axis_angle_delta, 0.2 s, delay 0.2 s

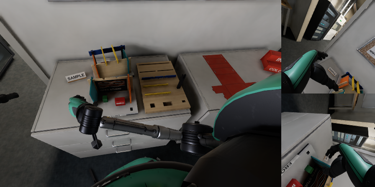R 451 27 839, 66 -43 -62, 40 90 -19, 37, tips 15 21 124, 24 74 125, 6 73 125, -10 40 66, -22 40 59. L 460 220 1026, 65 -70 -31, -71 -70 10, 96, tips 15 12 123, 21 -106 124, 4 -106 125, -13 -107 122, -28 -104 102. Base. Head -26 50. Camera 109 -34 1318, 51 -29 -81, -44 -90 4

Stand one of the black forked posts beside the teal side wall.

right position: -1.8 -0.3 8.0; rotation: -0.16 -0.22 -0.96 8.4; gripper: 3.9; thumb: 0.0 -0.1 0.0; index: 0.0 0.0 0.0; middle: 0.0 0.2 0.0; ring: 0.0 0.0 0.1; little: 0.0 0.0 -0.1
left position: 0.0 0.0 0.0
base: 0.0 0.0 0.0
